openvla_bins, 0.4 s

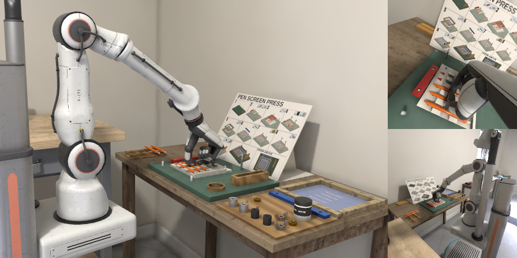R 11 138 1525, -25 93 27, 84 7 54, 0, tips 25 51 155, 26 78 157, 9 62 93, -14 60 83, -30 58 75. Base. Camera 455, 3 -98 -20

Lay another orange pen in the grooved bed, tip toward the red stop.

128 128 128 128 128 128 9 128 127 128 127 133 128 127 128 136 128 124 133 128 126 133 128 128 128
